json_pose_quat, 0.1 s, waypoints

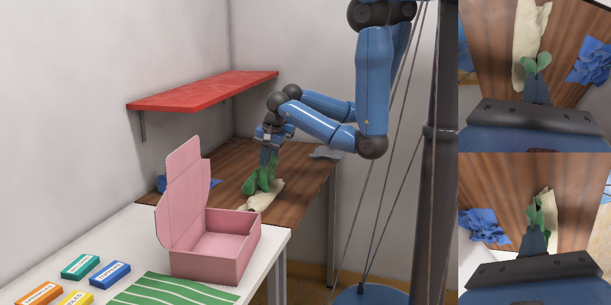R 432 81 145, 26 15 -95, -96 -9 -28, 3. L 420 189 145, 28 -6 -96, 96 10 27, 4. Base. Camera -228 1458 642, 50 -81 -31, -86 -51 -5
{"right": {"position": [0.432, 0.081, 0.145], "rotation": [0.143, -0.738, 0.657, -0.050], "gripper": 0.003}, "left": {"position": [0.420, 0.189, 0.145], "rotation": [0.123, 0.665, 0.733, 0.074], "gripper": 0.004}, "base": [0.000, 0.000, 0.000]}

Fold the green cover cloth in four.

{"right": {"position": [0.425, 0.080, 0.140], "rotation": [0.138, -0.739, 0.658, -0.043], "gripper": 0.000}, "left": {"position": [0.412, 0.188, 0.140], "rotation": [0.121, 0.666, 0.733, 0.071], "gripper": 0.000}, "base": [0.000, -0.001, 0.000]}
